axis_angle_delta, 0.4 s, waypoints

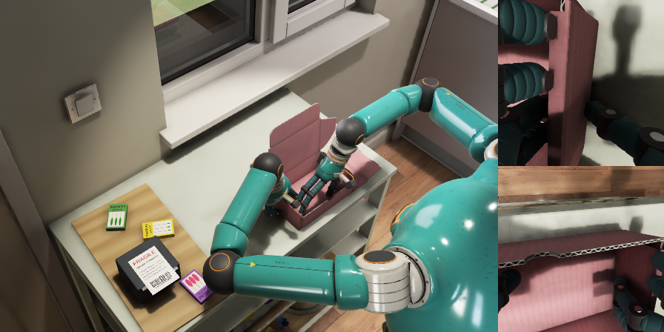R 416 28 60, 5 32 -95, 0 95 32, 115, tips 0 -64 145, 12 69 145, -12 68 145. L 469 106 29, 0 -28 -96, -2 96 -28, 7, tips 0 11 145, 12 -13 146, -12 -13 146. Base. Camera -142 800 1242, 49 -45 -75, -66 -75 2

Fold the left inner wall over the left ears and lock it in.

right position: -0.1 -0.4 -1.0; rotation: -0.99 0.10 -0.08 5.6; gripper: 8.0; thumb: 0.0 0.0 0.0; index: 0.0 -3.9 0.4; middle: 0.0 -3.2 0.4
left position: 0.1 0.0 0.1; rotation: -0.98 0.20 -0.03 0.1; gripper: 0.0; thumb: 0.0 -0.1 0.0; index: 0.0 0.2 -0.1; middle: 0.0 0.2 -0.1
base: 0.0 0.0 0.0
